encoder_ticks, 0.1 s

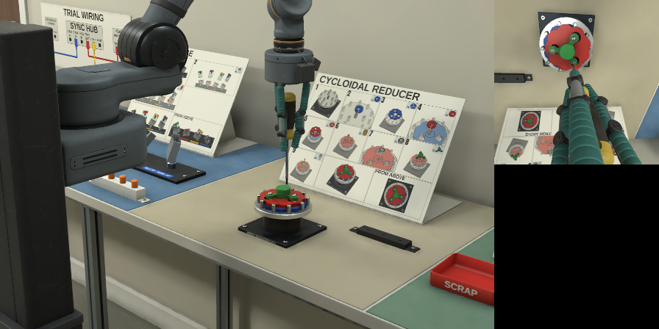R joints 5 9 25 123 -11 37 112, 516 -91 191, 0 -1 -100, -72 70 -1, 26. Torso joints 892. Base. Camera -650 -1079 655, 69 65 -32, 69 -72 1
2106,2148,2334,3443,1927,2469,3321,26,892,0,0,2048

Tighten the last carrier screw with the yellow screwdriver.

2157,2075,2331,3452,1937,2464,3001,0,892,0,0,2048
